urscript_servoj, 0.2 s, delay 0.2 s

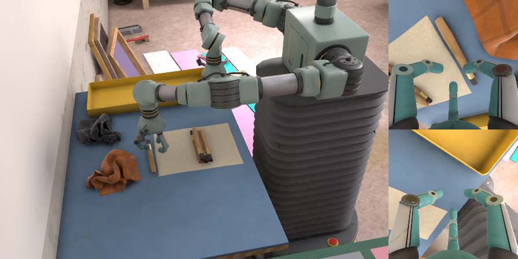R joints 103 39 -111 132 -117 89 65, 366 -159 76, 0 0 -100, -100 0 0, 48, tips 0 -32 147, 28 16 146, -28 16 147. L joints 94 7 -113 52 -98 89 18, 630 71 41, -1 0 -100, 100 5 -1, 41, tips 0 29 132, 25 -14 132, -25 -14 132. Torso joints 310. Base. Camera 619 1151 961, -10 -78 -62, -98 16 -5
servoj([1.7939, 0.6858, -1.9297, 2.3069, -2.0489, 1.5457, 1.1414]) # right
rq_move(168) # right
set_thumb([0.000, -0.032, 0.147]) # right
set_index([0.028, 0.016, 0.146]) # right
set_middle([-0.028, 0.016, 0.147]) # right
servoj([1.6345, 0.1155, -1.9791, 0.9015, -1.7134, 1.5464, 0.3217]) # left
rq_move(181) # left
set_thumb([0.000, 0.029, 0.132]) # left
set_index([0.025, -0.014, 0.132]) # left
set_middle([-0.025, -0.014, 0.132]) # left
set_torso([0.310])
set_base([0.000, 0.000, 0.0000])

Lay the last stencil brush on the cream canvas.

servoj([1.5483, 0.0343, -1.9869, 0.6728, -1.7005, 1.5385, 0.1935]) # left
set_index([0.024, -0.015, 0.132]) # left
set_base([0.000, 0.000, -0.0001])
